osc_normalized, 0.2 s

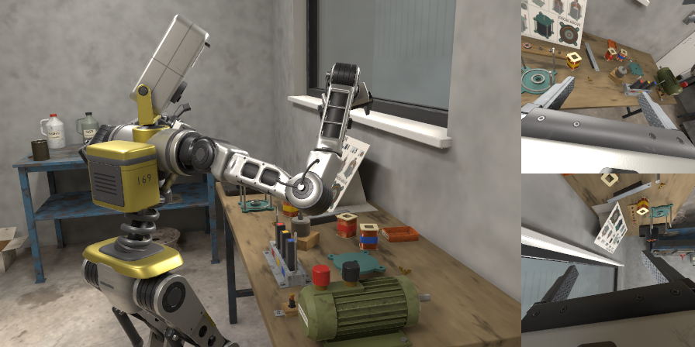R 349 -448 429, 76 36 -54, -55 80 -25, 110. L 364 97 306, 33 -83 -46, -85 -47 25, 110. Base. Camera -785 -998 584, 78 58 -24, 59 -80 -3

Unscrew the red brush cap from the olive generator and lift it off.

[-0.005, -0.006, 0.000, 0.000, 0.000, 0.000, -1.00, 0.000, 0.000, 0.000, 0.000, 0.000, 0.000, -1.00, 0.000, 0.000, -0.190]
